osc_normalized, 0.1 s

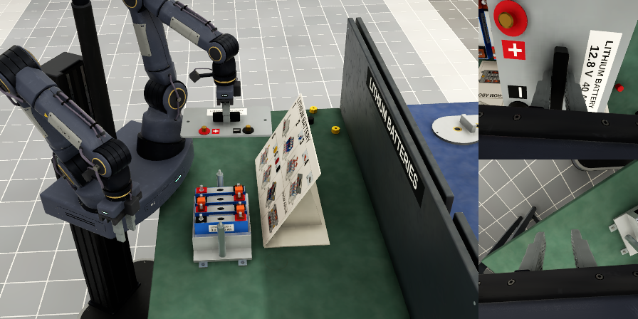R 304 -340 1095, 0 0 -100, -4 100 0, 33. L 311 158 1143, 0 0 -100, -47 88 1, 16. Base. Camera 1061 -1100 2071, -40 70 -60, 88 47 -3

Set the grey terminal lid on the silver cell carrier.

[0.000, 0.000, 0.000, 0.000, 0.000, 0.000, 0.39, 0.043, -0.098, 0.051, -0.006, -0.001, -0.234, 0.99, 0.000, 0.000, 0.000]
